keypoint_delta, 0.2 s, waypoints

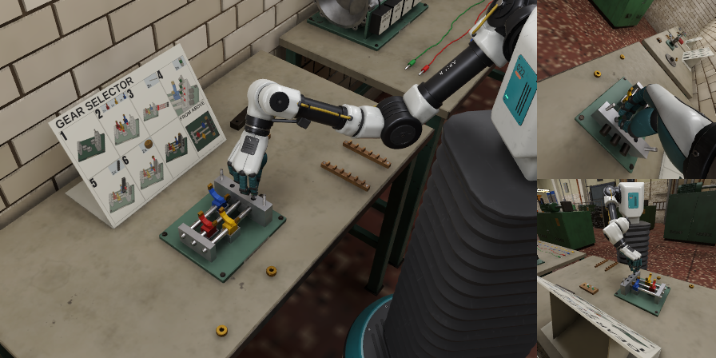R -26 992 930, 0 100 0, -40 0 -92, 4, tips 15 36 125, 24 55 126, 6 55 126, -10 40 62, -21 39 55. Base. Camera 1954, 1 72 69, 100 -1 0

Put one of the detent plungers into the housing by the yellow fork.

R500494500498501495501501504t501506498i499497499m500496498r500501498l500501499 B500500500
